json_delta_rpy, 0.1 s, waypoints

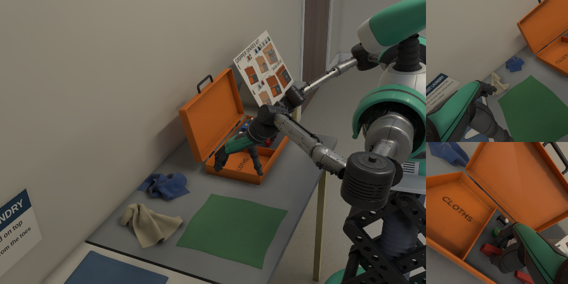R 503 -208 861, -1 -9 -100, 100 1 -1, 9, tips 15 34 124, 23 58 125, 6 58 125, -10 43 56, -22 41 51. L 412 301 1062, 0 0 -100, -100 2 0, 96, tips 15 12 123, 21 -106 124, 4 -106 125, -13 -107 122, -28 -104 102. Base. Camera -42 1355 1838, 39 -77 -51, -91 -42 -6

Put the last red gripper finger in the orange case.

{"right": {"position": {"x": -0.1, "y": -0.8, "z": -10.8}, "rotation": {"roll": 0.0, "pitch": -0.1, "yaw": 0.0}, "grip": 0.00, "thumb": {"thumb_x": 1.0, "thumb_y": 13.6, "thumb_z": -4.5}, "index": {"index_x": -1.3, "index_y": -7.7, "index_z": -2.8}, "middle": {"middle_x": 0.1, "middle_y": -6.5, "middle_z": -2.6}, "ring": {"ring_x": -0.1, "ring_y": 0.3, "ring_z": -0.2}, "little": {"little_x": 0.8, "little_y": -0.7, "little_z": 0.6}}, "left": {"position": {"x": 0.1, "y": 0.8, "z": -0.2}}}
